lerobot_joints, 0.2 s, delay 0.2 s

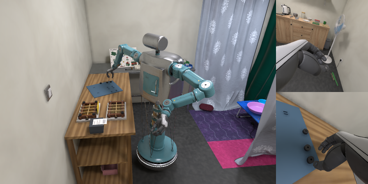R joints 38 102 -124 66 88 19 67, 47 -807 82, 0 0 -100, 41 -91 0, 37, tips 15 21 124, 24 72 125, 6 73 125. L joints 82 81 -108 122 0 -62 172, 506 423 222, 78 -25 -57, -31 -95 0, 13, tips 15 -33 124, 21 -61 125, 4 -61 125. Torso joints 369. Base. Camera 1194 1092 1020, -57 -68 -47, -76 65 -1
{"right_j1.pos": 37.6, "right_j2.pos": 101.8, "right_j3.pos": -124.5, "right_j4.pos": 66.1, "right_j5.pos": 88.2, "right_j6.pos": 18.9, "right_j7.pos": 66.8, "right_grip.pos": 38, "right_thumb_x.pos": 14.6, "right_thumb_y.pos": 20.7, "right_thumb_z.pos": 123.8, "right_index_x.pos": 23.6, "right_index_y.pos": 72.0, "right_index_z.pos": 125.1, "right_middle_x.pos": 6.4, "right_middle_y.pos": 72.5, "right_middle_z.pos": 124.8, "left_j1.pos": 82.0, "left_j2.pos": 81.3, "left_j3.pos": -108.0, "left_j4.pos": 122.2, "left_j5.pos": 0.1, "left_j6.pos": -62.2, "left_j7.pos": 172.0, "left_grip.pos": 14, "left_thumb_x.pos": 14.9, "left_thumb_y.pos": -32.9, "left_thumb_z.pos": 123.9, "left_index_x.pos": 21.2, "left_index_y.pos": -61.1, "left_index_z.pos": 125.1, "left_middle_x.pos": 4.2, "left_middle_y.pos": -61.0, "left_middle_z.pos": 125.1, "t1.pos": 369.1, "forward.pos": 0.0, "left.pos": 0.0, "turn_left.pos": 0.0}

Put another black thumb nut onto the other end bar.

{"right_j1.pos": 25.7, "right_j2.pos": 99.7, "right_j3.pos": -117.6, "right_j4.pos": 65.5, "right_j5.pos": 93.0, "right_j6.pos": 22.1, "right_j7.pos": 66.8, "right_grip.pos": 39, "right_thumb_x.pos": 14.7, "right_thumb_y.pos": 20.7, "right_thumb_z.pos": 123.8, "right_index_x.pos": 23.6, "right_index_y.pos": 71.9, "right_index_z.pos": 124.8, "right_middle_x.pos": 6.5, "right_middle_y.pos": 72.4, "right_middle_z.pos": 124.9, "left_j1.pos": 82.1, "left_j2.pos": 81.3, "left_j3.pos": -107.9, "left_j4.pos": 122.3, "left_j5.pos": 0.2, "left_j6.pos": -62.2, "left_j7.pos": 172.0, "left_grip.pos": 13, "left_thumb_x.pos": 15.0, "left_thumb_y.pos": -32.7, "left_thumb_z.pos": 124.0, "left_index_x.pos": 21.2, "left_index_y.pos": -60.8, "left_index_z.pos": 125.1, "left_middle_x.pos": 4.2, "left_middle_y.pos": -60.4, "left_middle_z.pos": 125.2, "t1.pos": 368.8, "forward.pos": -0.1, "left.pos": 0.0, "turn_left.pos": 0.0}
